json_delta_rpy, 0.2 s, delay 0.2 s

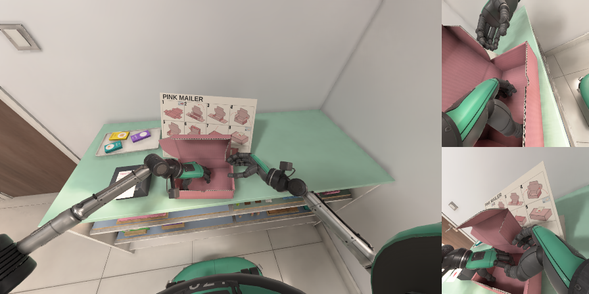R 424 -97 132, 15 93 -34, 99 -14 3, 49, tips 15 14 124, 21 76 126, 4 79 125, -13 80 122, -27 81 109. L 433 36 17, 1 0 -100, -35 94 -1, 77, tips 15 -1 124, 21 -93 126, 5 -92 125, -12 -95 121, -27 -96 107. Base. Head -8 42. Camera 119 -12 574, 68 -10 -73, -14 -99 1

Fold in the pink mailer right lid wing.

{"right": {"position": {"x": -1.4, "y": -27.4, "z": -1.6}, "grip": 0.86, "thumb": {"thumb_x": -0.1, "thumb_y": -7.5, "thumb_z": 0.0}, "index": {"index_x": -0.1, "index_y": 12.1, "index_z": -1.2}, "middle": {"middle_x": 0.0, "middle_y": 7.2, "middle_z": 0.0}, "ring": {"ring_x": 0.0, "ring_y": 7.2, "ring_z": 0.0}, "little": {"little_x": -0.1, "little_y": 6.2, "little_z": -1.0}}, "left": {"grip": 0.23, "thumb": {"thumb_x": 2.0, "thumb_y": -24.1, "thumb_z": -4.8}, "index": {"index_x": -1.0, "index_y": 13.5, "index_z": -0.6}, "middle": {"middle_x": 0.6, "middle_y": 7.2, "middle_z": 0.0}, "ring": {"ring_x": 0.0, "ring_y": 1.0, "ring_z": 0.0}, "little": {"little_x": 0.0, "little_y": 1.0, "little_z": -0.3}}}
